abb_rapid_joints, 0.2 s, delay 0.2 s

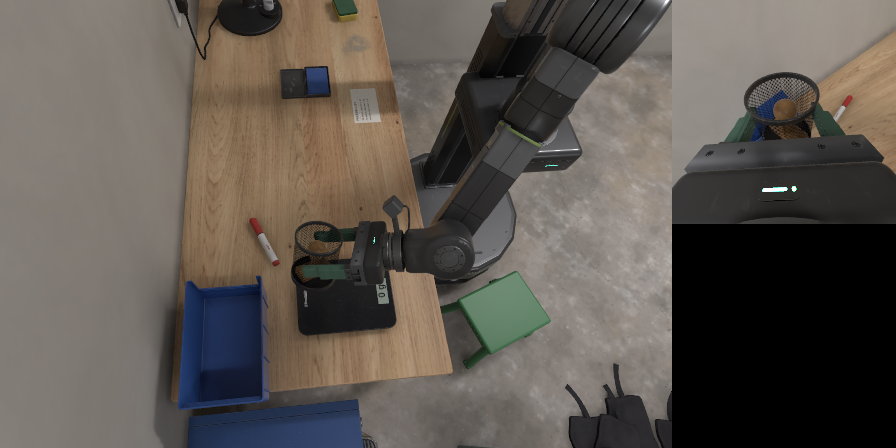R joints 43 52 86 -103 55 -17, 444 -583 254, -16 -94 -30, -86 28 -42, 77. Torso joints 457. Camera 686 -602 902, -41 8 -91, 10 99 5
MoveAbsJ [43.2,52.1,85.7,-103.2,54.7,-17.1], vmax, fine, tool0;
g_MoveTo 77.0;
Set_torso [456.6];

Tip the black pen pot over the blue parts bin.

MoveAbsJ [47.7,58.2,73.6,-115.2,42.6,-5.3], vmax, fine, tool0;
g_MoveTo 67.7;
